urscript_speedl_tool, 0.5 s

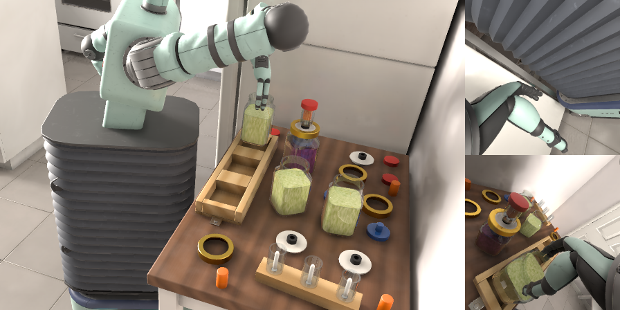R 115 535 1085, 0 100 0, -3 0 -100, 59, tips 13 2 104, 17 74 105, 4 73 105. L -207 1008 1489, 0 100 0, -68 0 73, 81, tips 13 10 103, 18 -89 104, 3 -89 105. Base. Camera 1521, 4 55 84, 100 -8 0

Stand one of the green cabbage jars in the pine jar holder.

speedl(in_tool([-0.002, -0.003, 0.057, 0.00, 0.00, -0.02]), a=5) # right
rq_move(115) # right
set_thumb([0.000, 0.000, 0.000]) # right
set_index([0.000, 0.000, 0.000]) # right
set_middle([0.000, 0.000, 0.000]) # right
speedl(in_tool([0.000, 0.000, 0.000, 0.00, 0.00, 0.00]), a=5) # left
rq_move(0) # left
set_thumb([0.000, 0.000, 0.000]) # left
set_index([0.000, 0.000, 0.000]) # left
set_middle([0.000, 0.000, 0.000]) # left
set_base([0.000, 0.000, 0.000])
